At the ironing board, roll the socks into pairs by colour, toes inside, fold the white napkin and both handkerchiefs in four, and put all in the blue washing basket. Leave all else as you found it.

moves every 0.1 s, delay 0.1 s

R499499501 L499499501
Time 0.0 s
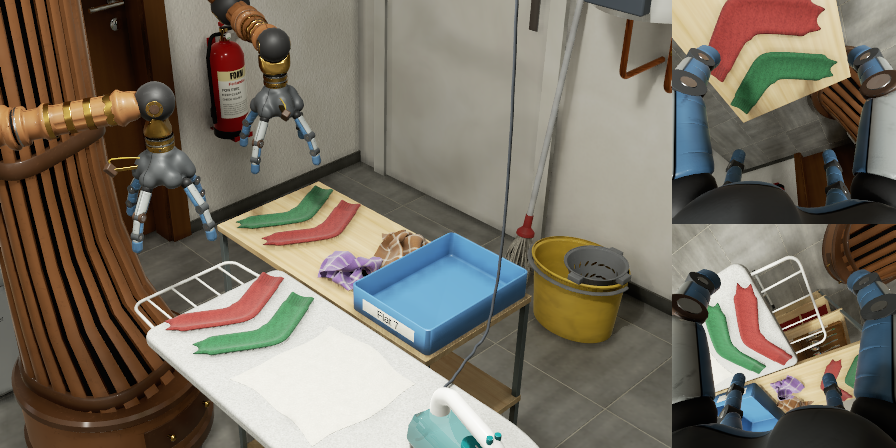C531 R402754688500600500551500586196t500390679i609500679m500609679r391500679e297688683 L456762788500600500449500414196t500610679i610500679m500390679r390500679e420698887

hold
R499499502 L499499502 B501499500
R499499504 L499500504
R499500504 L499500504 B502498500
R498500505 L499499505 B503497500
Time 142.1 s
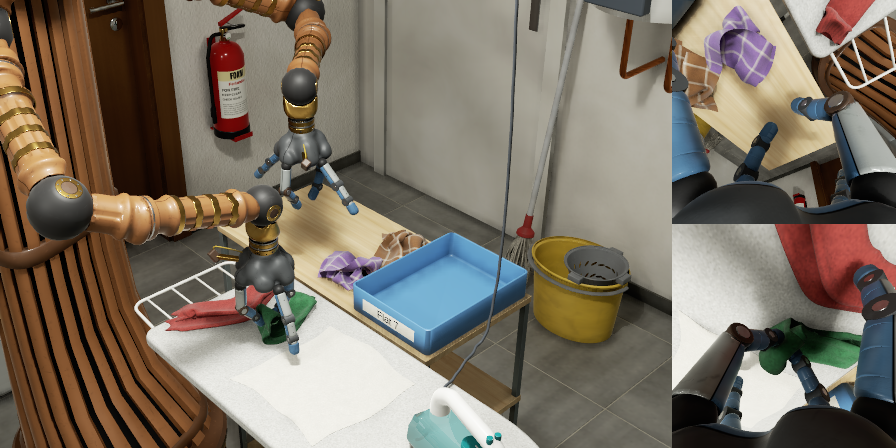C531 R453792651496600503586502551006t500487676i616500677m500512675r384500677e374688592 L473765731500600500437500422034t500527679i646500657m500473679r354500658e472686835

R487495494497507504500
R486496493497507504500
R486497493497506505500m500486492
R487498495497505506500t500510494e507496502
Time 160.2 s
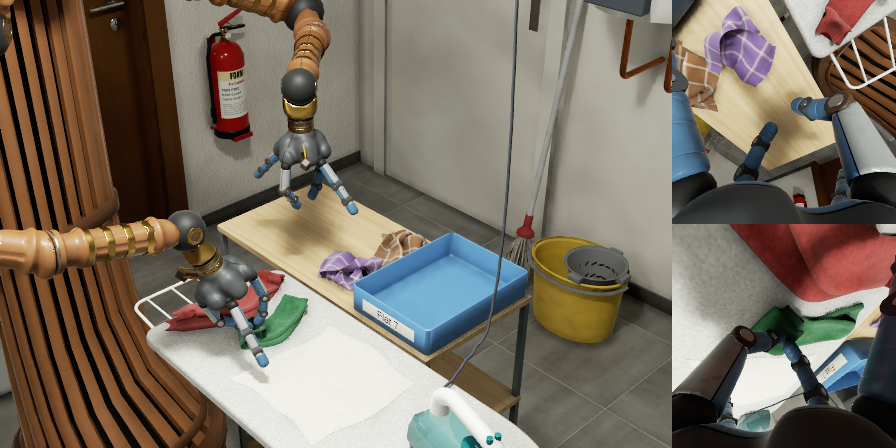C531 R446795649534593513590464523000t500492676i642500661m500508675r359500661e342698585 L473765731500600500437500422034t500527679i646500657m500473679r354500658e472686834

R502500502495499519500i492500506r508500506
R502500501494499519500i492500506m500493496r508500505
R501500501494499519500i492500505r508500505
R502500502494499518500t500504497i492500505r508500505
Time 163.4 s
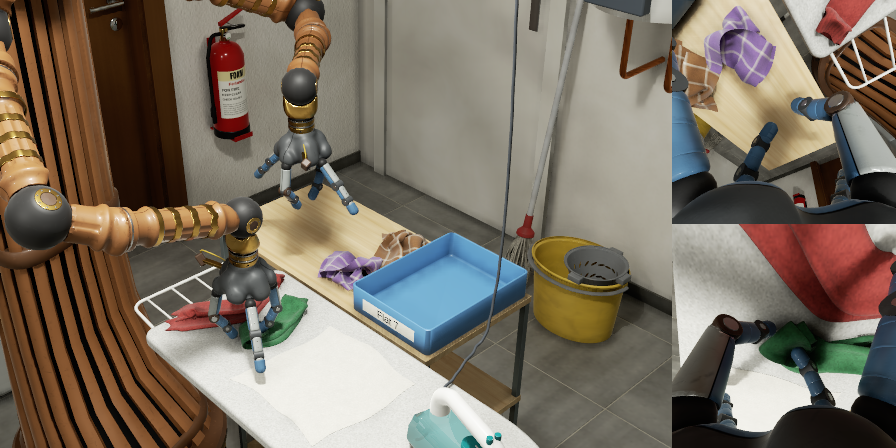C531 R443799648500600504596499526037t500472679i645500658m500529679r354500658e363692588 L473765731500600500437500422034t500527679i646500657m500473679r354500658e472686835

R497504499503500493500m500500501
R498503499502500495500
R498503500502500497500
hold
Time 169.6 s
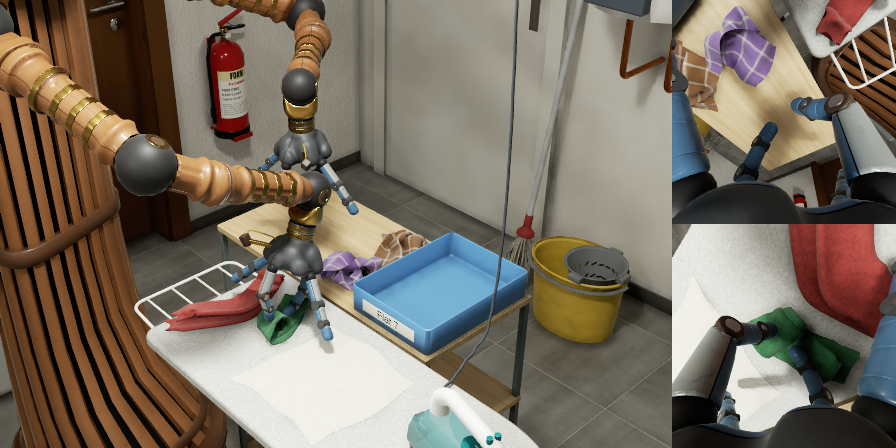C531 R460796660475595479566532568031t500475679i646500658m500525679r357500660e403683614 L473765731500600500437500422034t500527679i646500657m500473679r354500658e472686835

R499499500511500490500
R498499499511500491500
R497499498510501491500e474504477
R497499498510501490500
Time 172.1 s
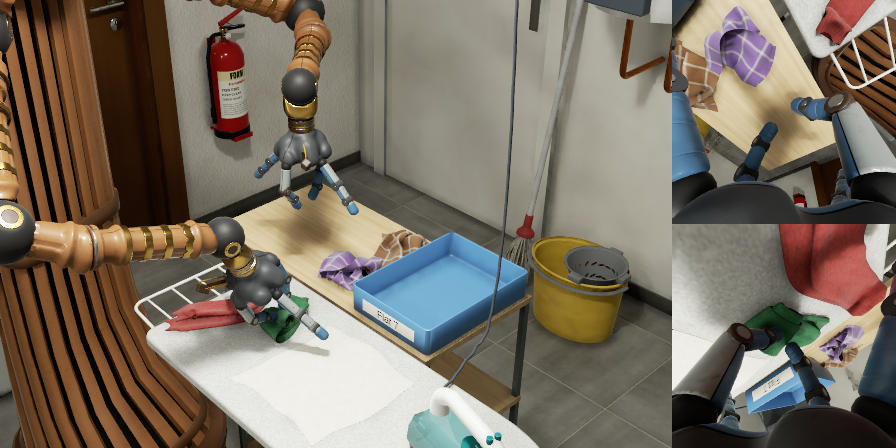C531 R458793659531586540559450563010t500485677i644500659m500514676r357500660e348697586 L473765731500600500437500422034t500527679i646500657m500473679r354500658e472686835

R495501494502498498500t500507497i499500501m500490496r501500500
R496501496496499504500t500511494i495500504m500483490r505500504
R498501499491499508500t500518488i492500506m500474481r508500506
R500500501488499510500t500514491i492500506m500480486r508500506
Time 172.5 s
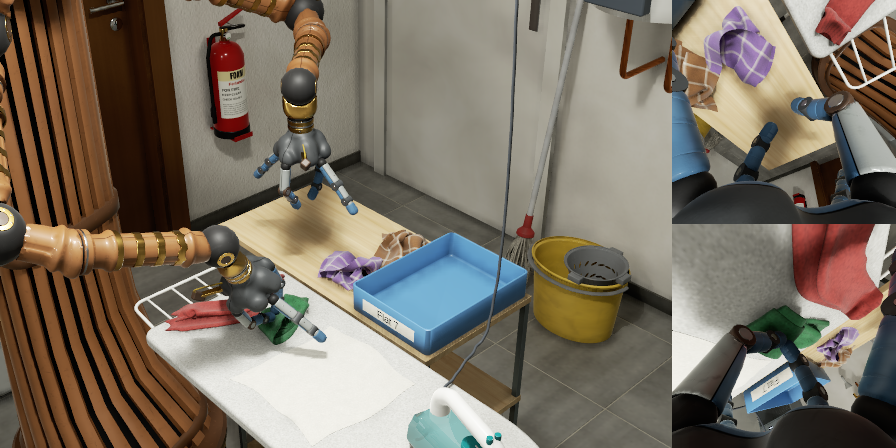C531 R457794656527589537559454566000t500492675i640500662m500506673r360500662e351695585 L473765731500600500437500422034t500527679i646500657m500473679r354500658e472686835

R500500503486499511500t500512493i492500506m500483488r508500506
R500500502485499511500t500511493i492500505m500484489r508500505e547480509
R500500502486500511500t500510494i492500505m500485490r508500505
R501499502486500512500t500509494i492500505m500486491r508500505
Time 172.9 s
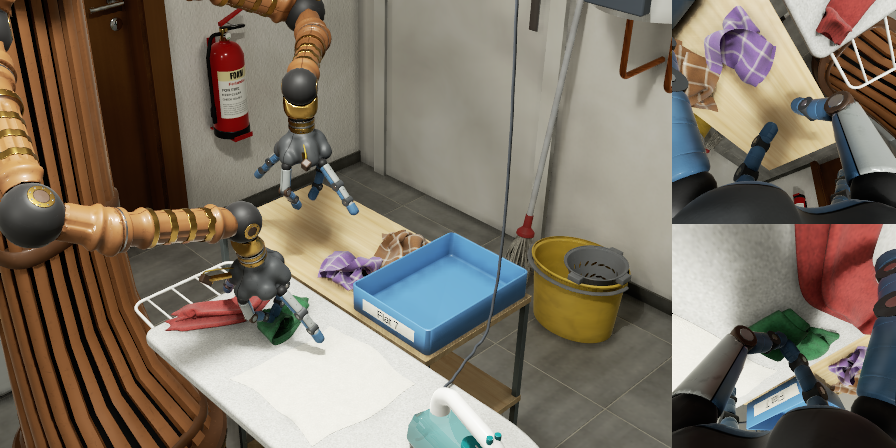C531 R457795656511598518564479574000t500492675i630500669m500506674r370500669e369687588 L473765731500600500437500422034t500527679i646500657m500473679r354500658e472686835

R501499502486499512500t500509495i492500505m500487492r508500504
R501499503486499512500t500508495i492500504m500488492r507500504
R501500503486499511500i492500504m500489493r507500504
R501500503486499511500t500507496i493500504m500490494e543490531
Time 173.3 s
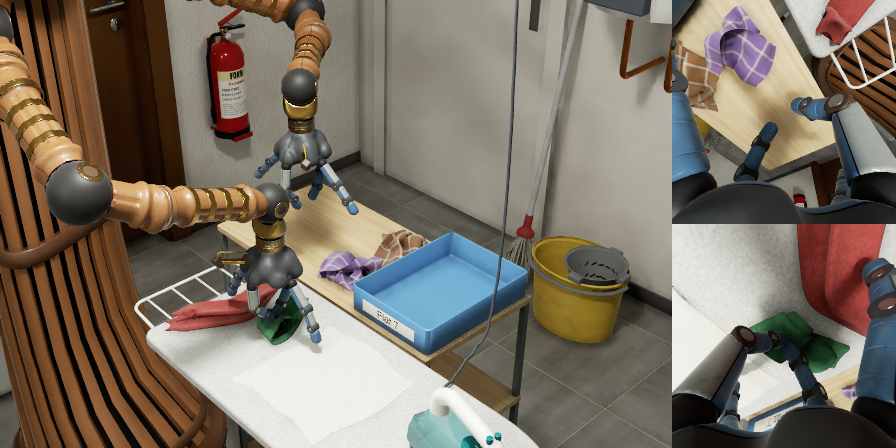C531 R457795657493600498565506576000t500492675i621500674m500506674r378500674e387682598 L473765731500600500437500422034t500527679i646500657m500473679r354500658e472686835

R500500503487499510500t500506496i495500503m500491494r506500503
R501499502489500509500t500495502i527500482m500506503r474500483
R500499501492500506500t500500501i525500485m500499500r477500486
R499499501495500504500t500505498i513500492m500493497r488500493
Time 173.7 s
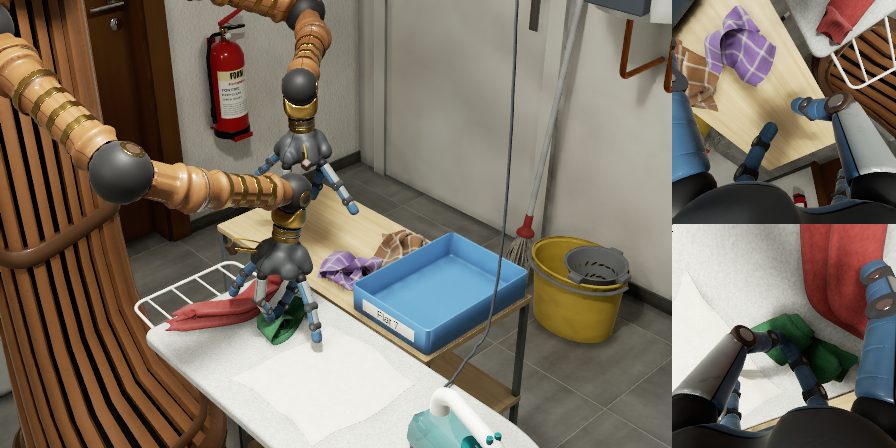C531 R457795657480596482562527574000t500489677i637500665m500508675r363500665e400680609 L474765731500600500437500422034t500527679i646500657m500473679r354500658e472686835

Rt500509495i492500505m500489493r505500503
Rt500497502i506500495m500506503r493500494
Rm500507504r490500492
hold
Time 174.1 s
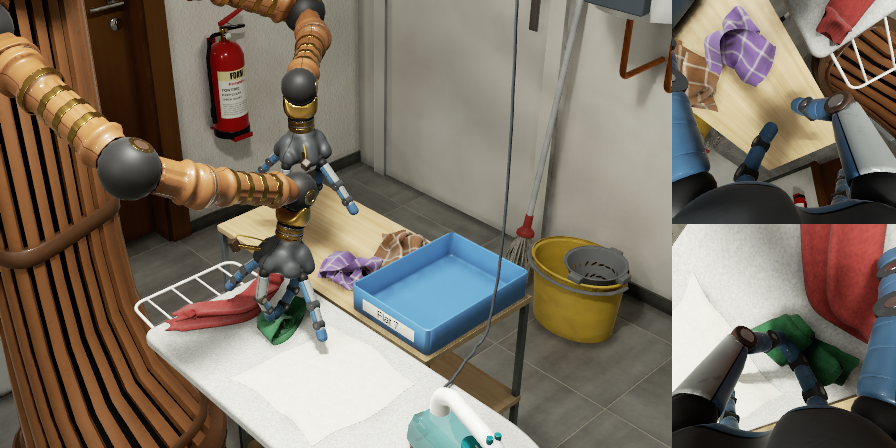C531 R457795657478596480562529573001t500489678i642500661m500510677r357500661e402680610 L473765731500600500437500422034t500527679i646500657m500473679r354500658e472686834

hold
hold
R499499499499499500500t500495500m500507501
R498499499498499501500t500489500m500514501
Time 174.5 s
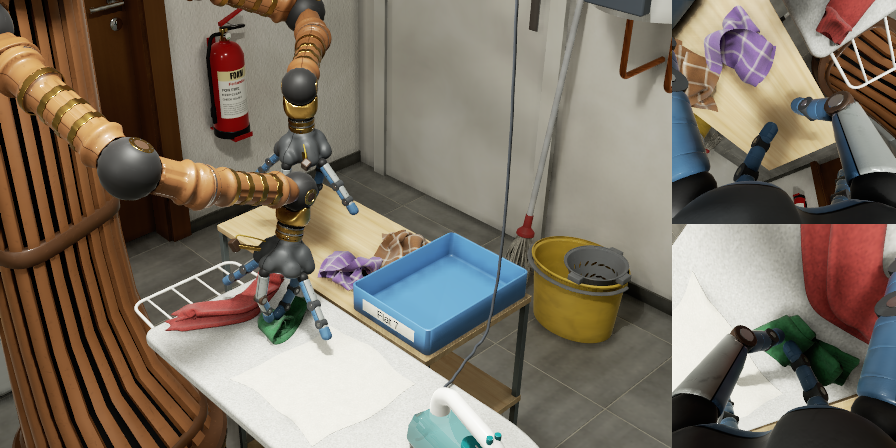C531 R457795657478595479561530573007t500487679i646500658m500513678r354500658e402680610 L473765731500600500437500422034t500527679i646500657m500473679r354500658e472686835

R497499498496500503500t500485500m500521500
R497499498495500504500t500485500m501524499
R497499498496500504500m501521499
R496500497497500502500m501516500
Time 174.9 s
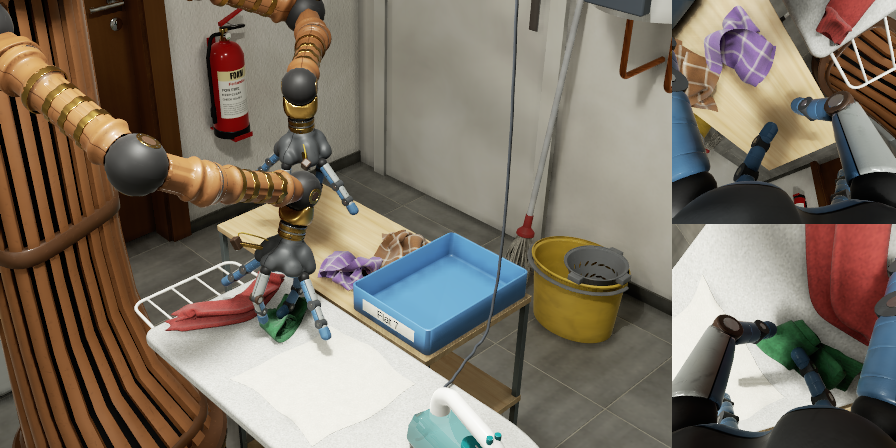C531 R456794656473593474559537571046t500470678i646500658m500535677r354500658e405680614 L473765731500600500437500422034t500527679i646500657m500473679r354500658e472686835

R495501496501500499500m500509501
R495501495505500496500m500504502
R494501495507500494500m500501503
R494502495508500494500m500499503e482500480
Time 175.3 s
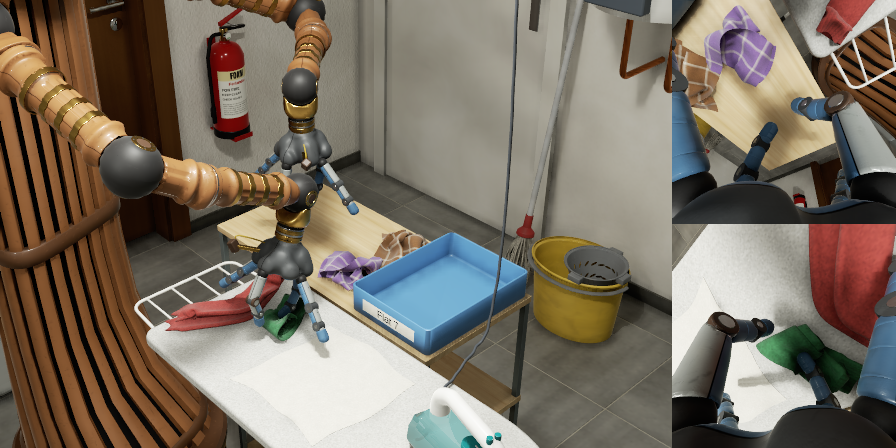C531 R455795655478595479561530573054t500468678i646500658m500541678r354500658e400680608 L473765731500600500437500422034t500527679i646500657m500473679r354500658e472686834

R495503496508501494500m500496502
R496503496507501494500m500495501
R497504497507500494500m500494501
R497504497508500494500m500494501
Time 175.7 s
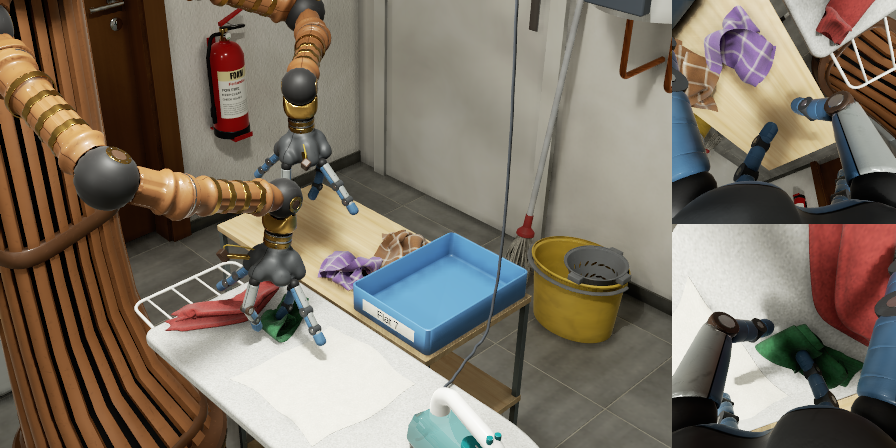C531 R454796654487599490563516576050t500468678i646500658m500537679r354500658e391681600 L473765731500600500437500422034t500527679i646500657m500473679r354500658e472686835

R496504496508501495500m499494500
R496505496507501495500m499495500
R497506497507500494500m499495499
R497506497507500494500
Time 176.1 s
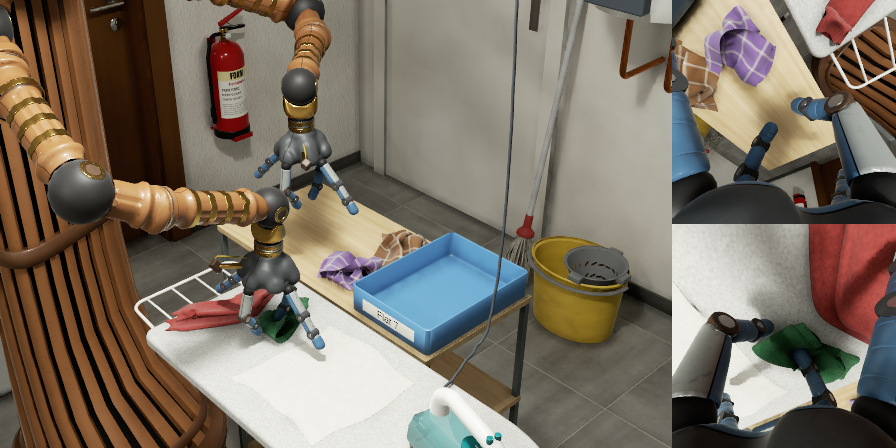C531 R454798654496600502565501576045t500468678i646500658m500533680r354500658e381684594 L473765731500600500437500422034t500527679i646500657m500473679r354500658e472686835

R497506497507501495500m499496499
R497506497506501496500e486506494
R497505498504500498500
R497504498502500499500
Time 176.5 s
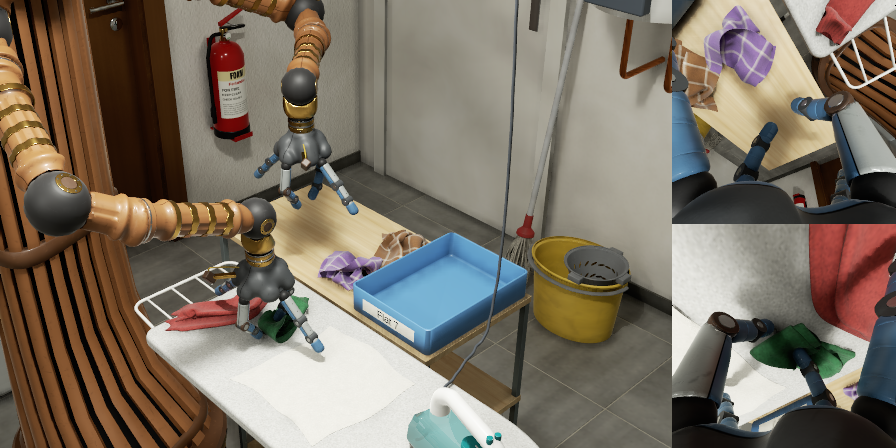C531 R454799653503599512565489575044t500468678i646500658m500532679r354500658e374686590 L473765731500600500437500422034t500527679i646500657m500473679r354500658e472686835

R498504498
hold
Rm499497499
hold
Rt500502500m499498499
R498503499500500500500t500504500m500499500
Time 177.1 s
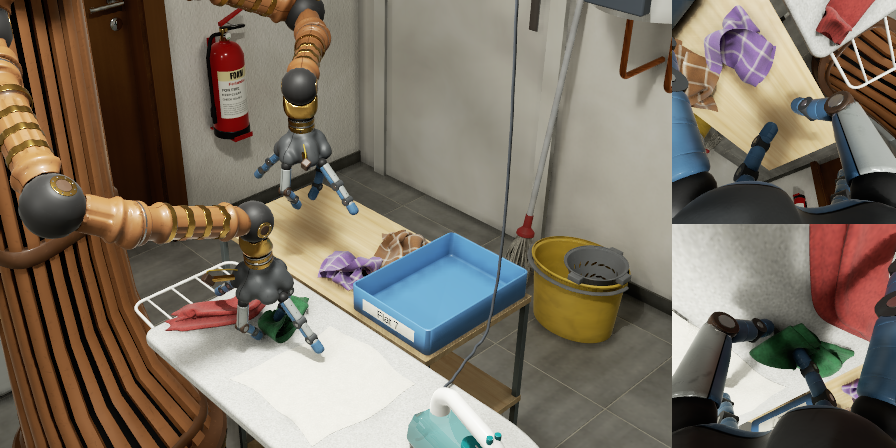C531 R454799653504599513565488575044t500469678i646500658m500532679r354500658e373687590 L473765731500600500437500422034t500527679i646500657m500473679r354500658e472686835

R499502499501500499500m500500501
R499502500501500498500t500504500m500501500
R500502501501500499500t500504500
R500502501501500499500t500504500
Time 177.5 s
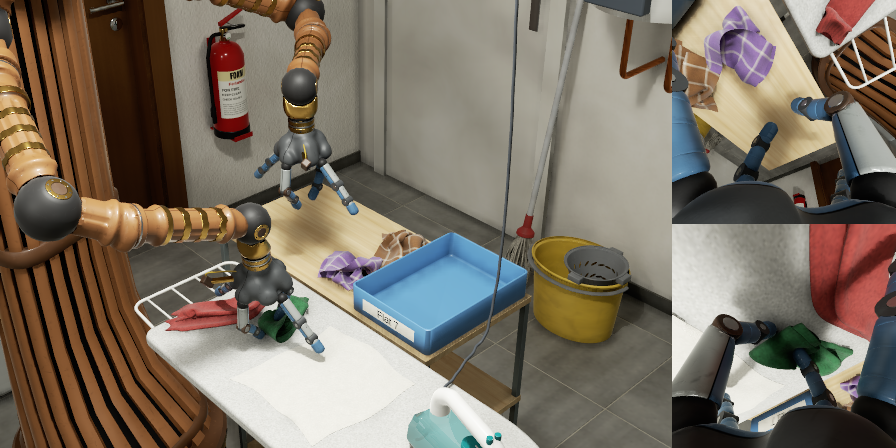C531 R454799654506599515565484575038t500474678i646500658m500531678r354500658e371688589 L473765731500600500437500422034t500527679i646500657m500473679r354500658e472686835

R501502502501500499500t500504500
R501501502501501499500t500504500m500503501
R501501502502501499500t500503501
R501501503502500498500t500503501
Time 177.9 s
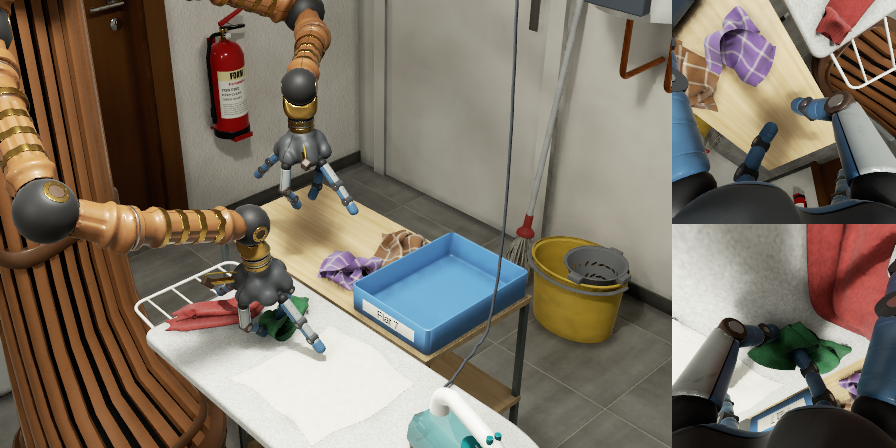C531 R455799655508598518565481574033t500479678i646500658m500531678r354500658e369689589 L473765731500600500437500422034t500527679i646500657m500473679r354500658e472686835

R501501503502500498500t500504500
R501502503t500504500
R501501503502500499500t500504500
R501501503502500498500t500503501
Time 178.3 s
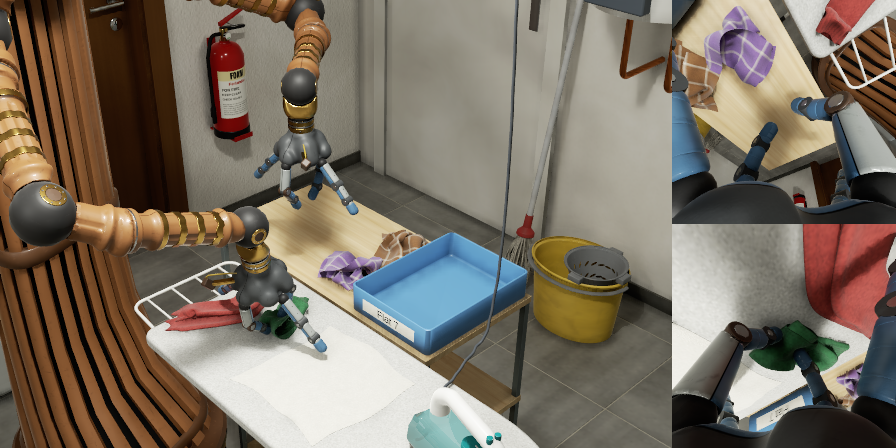C531 R456800656510597520564478573029t500485678i646500658m500533678r354500658e368690589 L473765731500600500437500422034t500527679i646500657m500473679r354500658e472686835

R501501502502500498500t500504501
R500501501502500498500t500504501
Rt500504500
R499501500501500499500t500505500
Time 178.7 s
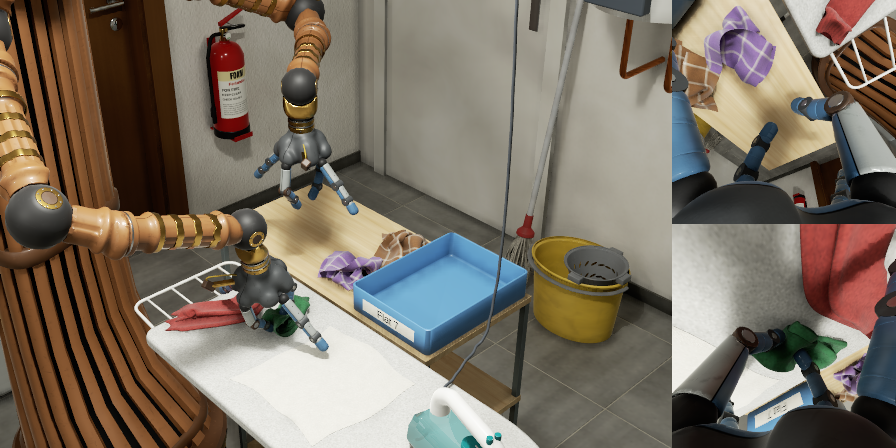C531 R456800656512597523564475573024t500490679i646500658m500534678r354500658e366691589 L473765731500600500437500422034t500527679i646500657m500473679r354500658e472686835

Rt500505500
Rt500505500
Rt500506501
Rt500509495i499500501m500488495r501500501
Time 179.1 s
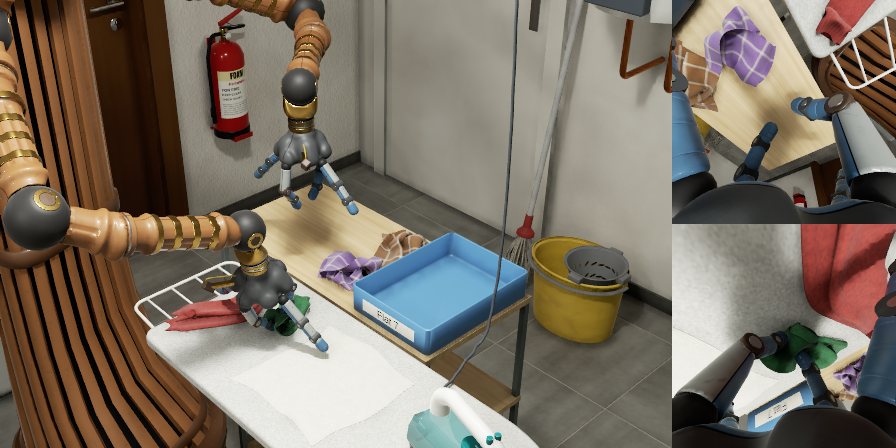C531 R457800656513596523564474572019t500496680i646500658m500534679r354500658e366691589 L473765731500600500437500422034t500527679i646500657m500473679r354500658e472686835

R499499501t500516488i495500504m500474488r505500504
R500498501498500502500t500522481i491500507m500465480r509500507
R500495501495499504500t500519485i492500507m500469483r508500507
R501491502493499505500i492500506r508500506
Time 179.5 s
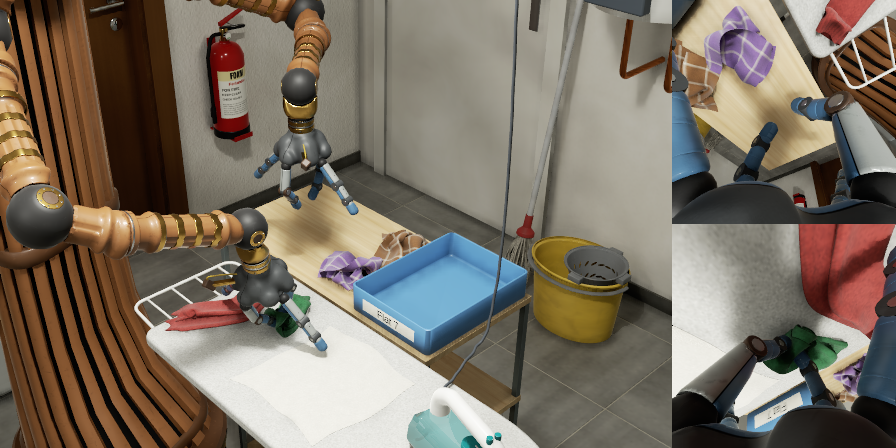C531 R457799657510597520564478574007t500501675i638500664m501527676r362500664e369690590 L473765731500600500437500422034t500527679i646500657m500473679r354500658e472686835

R502488503492500506500t500518487i492500506r508500506
R502486505491499507500i492500506m499472484r508500506
R503483505490497508500i492500505r508500505e536481514
R503481506490497508500e539479517
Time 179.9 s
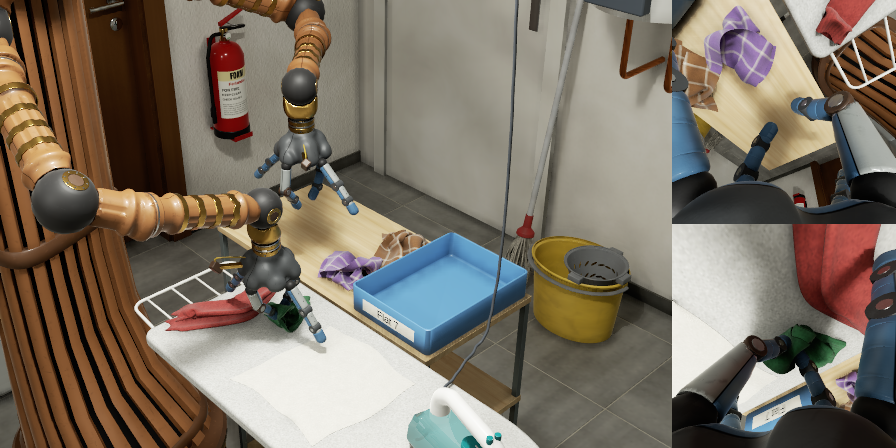C531 R458793658499600507564495577007t500500676i630500671m501526676r370500671e382683594 L473765731500600500437500422034t500527679i646500657m500473679r354500658e472686835

R504480507490497509500i498500501r502500501
R505478509489497509500i496500502r504500502
R506475510489497508500i495500502r505500502
R506473510489497508500i495500502r505500502
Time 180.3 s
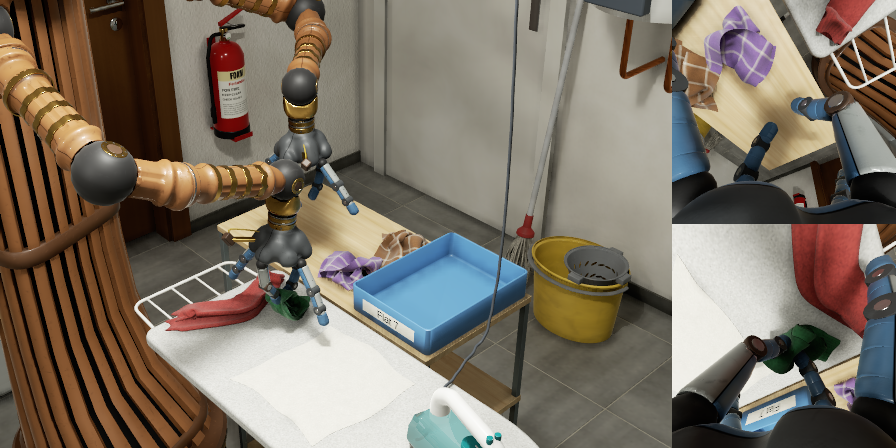C531 R460783661487599491560515579006t500500676i624500674m500526675r376500674e397675602 L473765731500600500437500422034t500527679i646500657m500473679r354500658e472686835

R505474510489497509500i496500502r504500502
R506473510489497508500i494500502r506500502e532482531
R506473510490497507500e529482530
R505476508492498506500i496500502r504500502e522486525
